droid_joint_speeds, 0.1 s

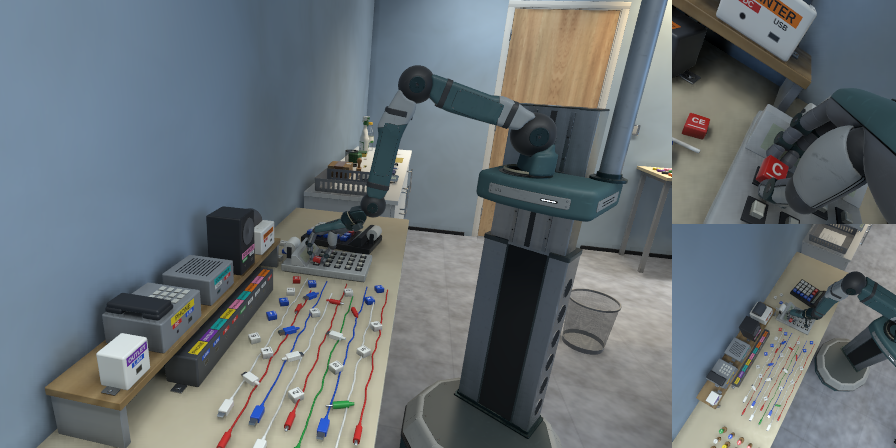R joints 52 64 107 -41 14, 428 -436 851, 25 -9 -96, 44 -88 19, 19, tips 14 29 125, 24 62 126, 6 64 125. Torso joints 776. Base. Camera 1252 452 1373, -67 -67 -32, -71 70 5

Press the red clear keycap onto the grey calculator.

[-0.02, 0.03, 0.04, -0.16, -0.01, 0.82, 0.000, -0.041, 0.000, 0.001, 0.031, -0.001, 0.000, 0.020, 0.000, 0.000, 0.000, 0.000, 0.00]
